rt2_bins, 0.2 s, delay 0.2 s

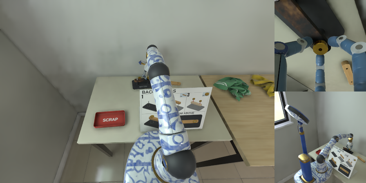R 683 42 943, 0 1 -100, 45 -89 -1, 34, tips 0 -25 146, 21 12 146, -22 12 147. Base. Head -1 52. Camera 16 150 1596, 62 -1 -79, -1 -100 0

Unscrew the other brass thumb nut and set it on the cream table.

0 128 128 128 128 128 123 195 128 128 128 128 128 128 128 128 128 128 128 128 128 128
